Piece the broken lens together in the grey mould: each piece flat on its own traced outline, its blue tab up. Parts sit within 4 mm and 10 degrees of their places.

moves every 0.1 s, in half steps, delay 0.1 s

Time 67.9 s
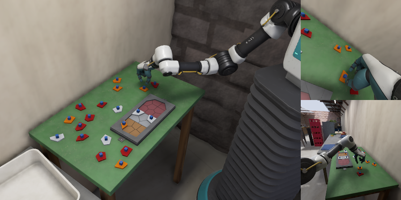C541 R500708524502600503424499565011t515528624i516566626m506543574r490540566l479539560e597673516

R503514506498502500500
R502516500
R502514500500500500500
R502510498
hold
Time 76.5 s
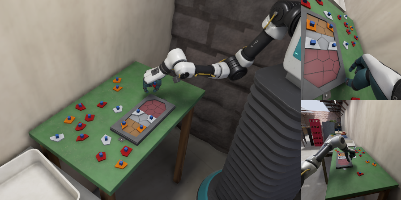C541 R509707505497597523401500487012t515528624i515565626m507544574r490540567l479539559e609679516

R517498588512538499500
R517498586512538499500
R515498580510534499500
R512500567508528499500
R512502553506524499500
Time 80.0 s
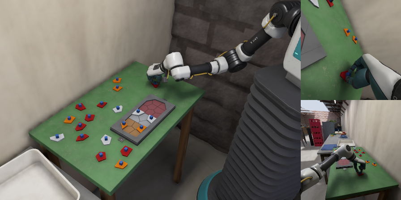C541 R515717536511594533405500531002t515534624i516557625m507544570r490540563l479539556e612675528

R505442484500478500500t500507498m500500497r500501497l500501498
R506448478500468500500
R506464476500464500500t500505499i500496499
R508482475500462500500r500501500
R508492475500462500500m500500501l500500501
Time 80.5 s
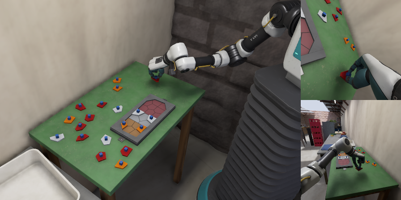C541 R515705532503594534401500511002t515534624i516558625m507544567r490541559l479540554e614672536

R506496474500462500500i501495499r500500501
R506496474500460502500
R508498475498460500500
R508498477498462500500
R506496476500462500500
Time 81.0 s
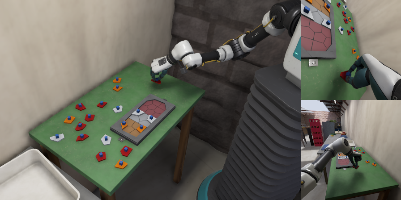C541 R517705526491594533403500475002t515534624i516558626m507544567r490541560l478540555e618668545

R506498476500462500500
R506498476498462500500
R506498476498462500500
R506496476500462502500
R506496476500460502500
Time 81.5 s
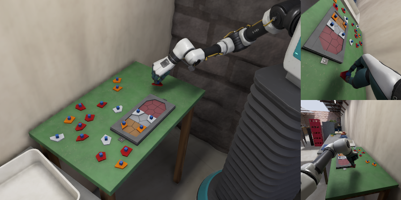C541 R518705520480594528418499443002t515534624i516558626m507544567r490541560l478540555e619661553

R506498476498460500500
R504498476498462500500
R504498476500462500500
R506496476500462500500
R506496476500460500500
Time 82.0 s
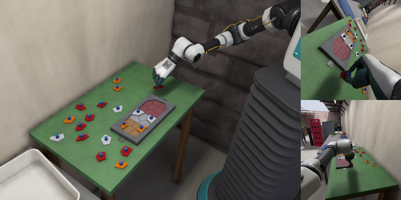C541 R519705514471594519443499418002t515534624i516558626m507544567r490541560l478540555e617655558

R506498476500462500500
R504498476498462500500
R504496476498460500500
R504496478500460500500
R506498478500460500500
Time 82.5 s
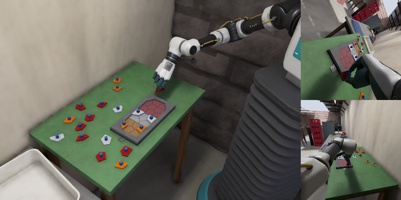C541 R520705507466594507475498403002t515534624i516558626m507544567r490541560l478540555e613652559

R506498476500462500500
R504496476500462500500
R504496476500462498500
R504498476500462498500
R506498476500460500500
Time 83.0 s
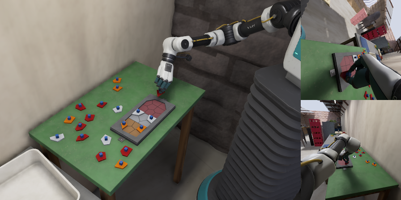C541 R521705501466594494510498401002t515534624i516558626m507544567r490541560l478540555e607655553

R506496478500460500500
R504496478500462500500
R504498476500462500500
R504498476500462500500
R504496478500462498500
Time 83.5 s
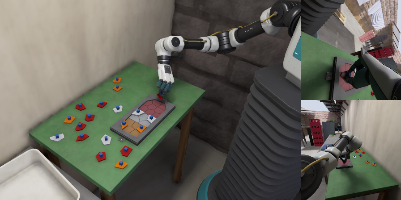C541 R522705495470594482545498411002t515534624i516558626m507544567r490541560l478540555e599660542

R504496478500462498500
R504498478500462500500
R504500478502466500500
R503504482502472500500
R503510486500480500500
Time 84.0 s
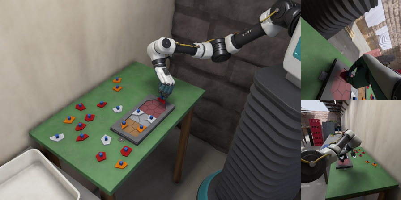C541 R523705490478594473572497431002t515534624i516558626m507544567r490541560l478540555e591663529

R503516492500488500500
R502518498
R504518498
R504514498
R502510498
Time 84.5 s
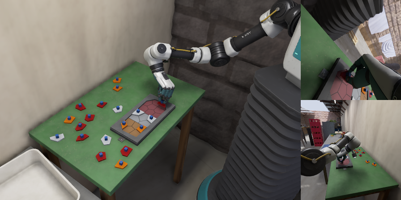C541 R523710488481594471579497439002t515534624i516558626m507544567r490541560l478540555e589665522

R502504500
Rt502504499
hold
R502496498
R502498498
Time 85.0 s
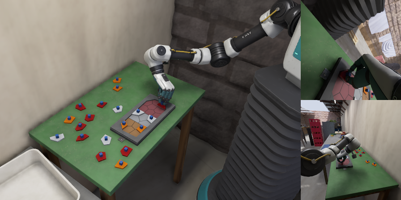C541 R523712488481594471579497439002t516534624i516558626m507544567r490541560l478540555e589665522

R502500498498500498500
R502502498
R502504498
R502504498
R504502498t499505499
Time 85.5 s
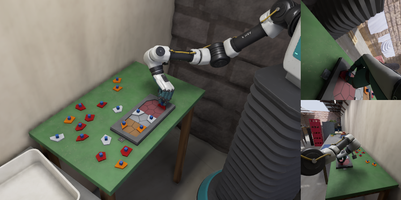C541 R523713488482594470579496439002t516534624i516558626m507544567r490541560l478540555e588665521

R506502499
hold
R506500500
R504498500
hold
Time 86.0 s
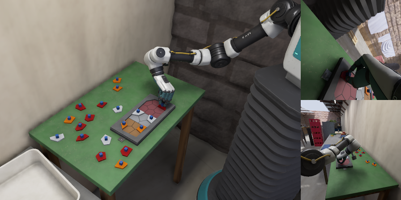C541 R524714488482594470579496439002t515534625i516558626m507544567r490541560l478540555e589665521

R502496498
hold
Rt501503499i500496499
R502498498t500501500i500499500
Rt500499500i500501500
Rt500497500i500503500
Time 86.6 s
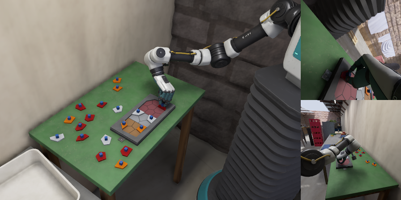C541 R524714488482594470579496439003t515534625i516558626m507544567r490541560l478540555e589665521

R502494498t500495500i500505500
R502484498t500492499i499508499m500500502r500500502l500500502
R504474500t500496500i499505500m500499504r500499504
R504464500t500499500i499502500m499499505r500499504l500500502
R502458498498498500500l500500502
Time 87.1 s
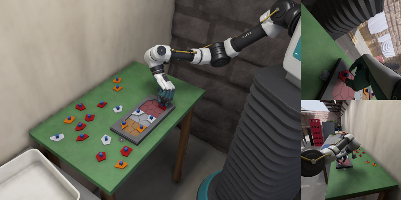C541 R524711488482594470579496439013t515527624i515566626m507544571r490541563l478540556e589665522

R502460498m500500502r500500502
R502470498500500500500m500500502
R502484500l501499502
hold
hold
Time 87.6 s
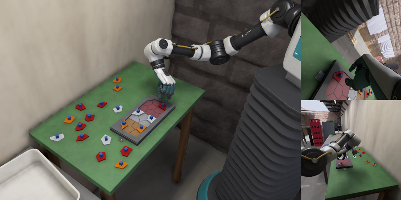C541 R524704488482594470579496439012t515528624i515565626m506543574r490540566l479540559e588663525

hold
B502500502
B508500506
B517499513
B526498520
B534498525
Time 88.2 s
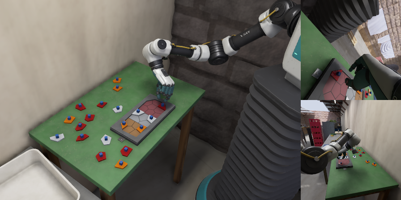C541 R521704484482593469581496441011t515528624i515565626m506543574r490540566l479539560e584663522

B540499529
B543499532
B545498534
R504496498 B544498533
B542499532
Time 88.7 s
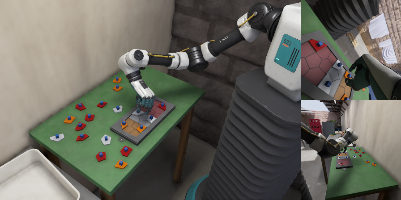C541 R498704460486594468587496450011t515528624i515565626m506543574r490540566l479539560e557663506

B538499529
B532499524
B524499518
B516499512
hold
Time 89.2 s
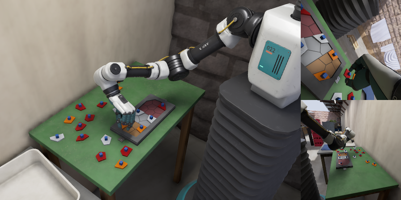C541 R480705437490594467591495459011t515528624i515565626m506543574r490540566l479539560e535663489

hold
hold
hold
hold
hold
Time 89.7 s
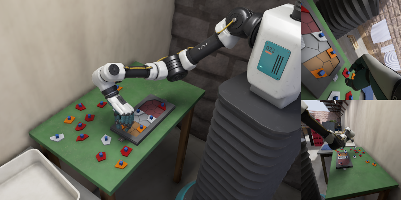C541 R480704436490594466592496460011t515528624i515565626m506543574r490540566l479539560e533663487

hold
hold
hold
R509498487504504500500
R513502469506506500500
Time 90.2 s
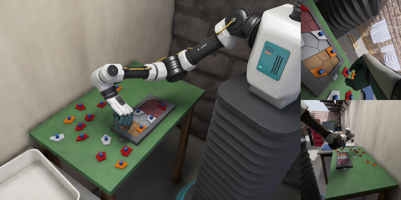C541 R479704435490594466591496460011t515528624i515565626m506543574r490540566l479539560e533663487

R518506447510510499500
R521506438514514499500
R521508444512512499500
R515508459508508501500
R510508477506506500500
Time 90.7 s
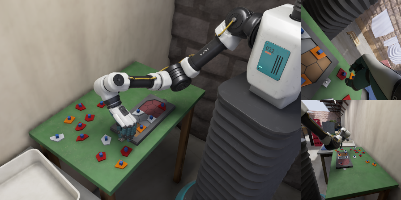C541 R483707423488596476587499451011t515528624i515565626m506543574r490540566l479539560e537668476

R505510486
R504514494
R504516498
R504514500
R502510498500500500500
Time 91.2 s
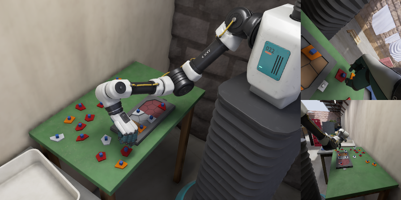C541 R484711420487597479586500449011t515528624i515565626m506543574r490540566l479539560e539670471

hold
hold
hold
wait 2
R504496502
hold
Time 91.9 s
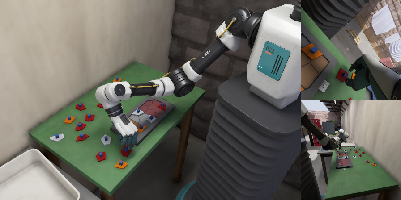C541 R484712420488597479586500449011t515528624i515565626m506543574r490540566l479539560e539670471

hold
hold
R502508498
R500520498
R500522498
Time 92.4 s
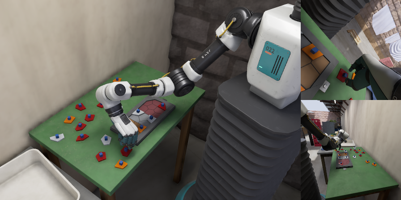C541 R484713420488597479586500449011t515528624i515565626m506543574r490540566l479539560e539670471

R502516498t500505500i501493500
R504508498500500500500
R504502500t501505500i501493500
R502498500t500505500i500497499
R502498500t500503499i500495498
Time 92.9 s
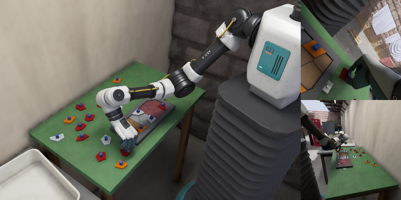C541 R484718420488597479586500449004t515532625i516559626m506543574r490540566l479539560e539670469

Rt500507498i501491497m500500497r500500498l500500498
Rt501506498r500500497
R502494498t501507498m500500497l501500497
R502482498i501493498m500500497r500500497
R504466500500502500500m500500497r500500497l501500498
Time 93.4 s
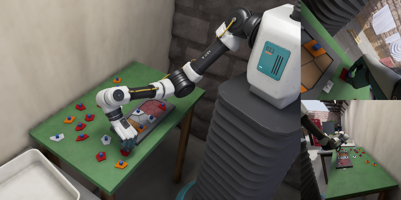C541 R484718420488597479586500449002t515533624i516557625m506543572r491540563l479539557e539670469

R505450508500512500500m500500497l500500498
R507442515500522500500m500500497r499500497l500500498
R508450521500530500500
R512464525500536500500m500500497r500501498l500501498
R512482525498540500500
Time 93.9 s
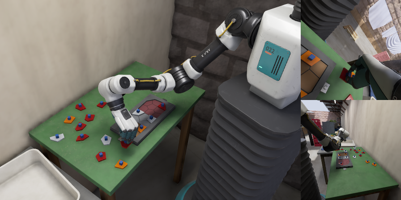C541 R485707423485597481578500437002t515534624i516557626m506544567r490540559l479539554e540670479

R510492523498540500500
R510496523500538498500m500501499r499501499l500501499
R510496523500538500500
R510498523500538500500
R510498525498538500500
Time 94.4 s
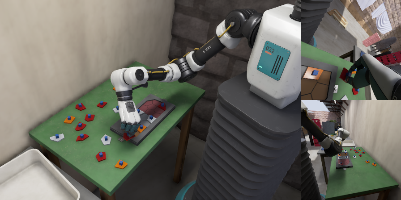C541 R487704430480597488551500414002t515534624i516557626m506545565r490541558l478541552e546670497

R508498525498538500500
R508498525500540500500
R510498523500540500500
R510498523500538502500
R508498523500538502500
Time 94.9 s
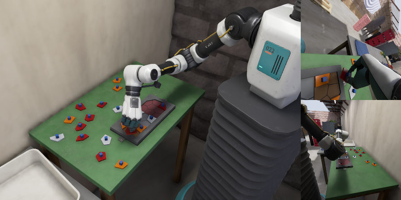C541 R489705437477597495517499401002t515534624i516557626m506545565r490541557l478541552e553666513

R508498521500538500500
R508498523500538500500
R508498523500540500500
R508498523500540500500
R508498523500540500500
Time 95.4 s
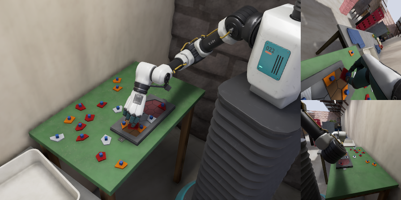C541 R490705444476597503482499402002t515534624i516557626m506545565r490541557l478541552e560662522

R506498523502538500500
R506498521502538500500
R508498523500540500500
R508498523500540500500
R506498523500538500500
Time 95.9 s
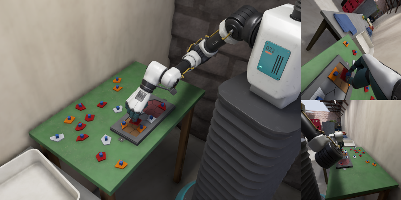C541 R492704451479597511448499415002t515534624i516557626m506545565r490541557l478541552e568664524

R506498523502538500500
R506498521502538500500
R506498521500540500500
R506498523500540500500
R506498523502538500500
